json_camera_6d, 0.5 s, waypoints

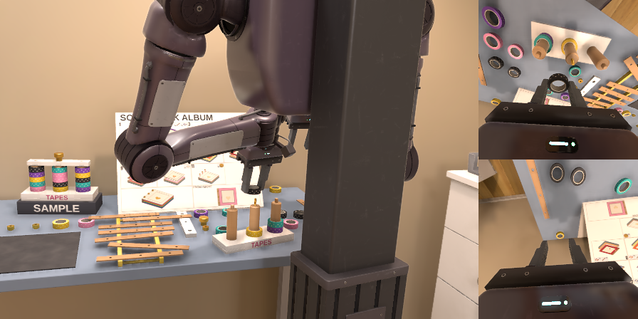R 180 -45 1398, -14 78 60, -97 2 -25, 42. L 36 69 1196, -18 88 43, -82 10 -56, 40. Base. Camera 472, 4 -97 -23
{"right": {"position": [0.180, -0.045, 1.398], "rotation": [0.208, 0.620, -0.757, -0.968, 0.020, -0.249], "gripper": 0.042}, "left": {"position": [0.036, 0.069, 1.196], "rotation": [0.541, 0.456, -0.707, -0.821, 0.104, -0.561], "gripper": 0.040}, "base": [0.000, 0.000, 0.000]}

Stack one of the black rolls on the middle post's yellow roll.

{"right": {"position": [0.180, -0.045, 1.398], "rotation": [0.207, 0.620, -0.757, -0.968, 0.020, -0.249], "gripper": 0.042}, "left": {"position": [0.041, 0.071, 1.147], "rotation": [0.497, 0.463, -0.734, -0.850, 0.086, -0.520], "gripper": 0.036}, "base": [0.000, 0.000, 0.000]}
